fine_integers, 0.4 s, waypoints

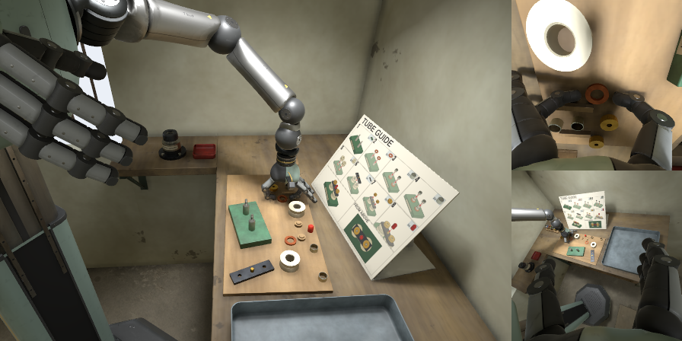R 439 -46 572, 35 71 -61, 82 -55 -17, 126, tips 0 -75 145, 23 74 147, 0 74 147, -23 74 147. L 383 560 12, 0 -1 -100, -83 -55 0, 43, tips 0 31 129, 23 -102 129, 0 -29 130, -23 -102 129. Base. Camera 707 -227 695, -40 73 -56, 87 49 3
43927,-4622,57161,-21730,-10439,-9380,12610,0,-7530,14509,2303,7364,14674,0,7364,14674,-2303,7364,14674,38291,55966,1240,27632,-14843,125,4294,0,3149,12903,2303,-10230,12921,0,-2915,13025,-2303,-10230,12921,0,0,0

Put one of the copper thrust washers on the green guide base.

43936,-4590,57171,-21725,-10441,-9387,12610,0,-7529,14510,2303,7360,14675,0,7360,14675,-2303,7360,14675,38290,55960,1235,27631,-14840,128,3359,0,2548,12905,2303,-10239,12911,0,-2425,13037,-2303,-10240,12911,-3,-9,0
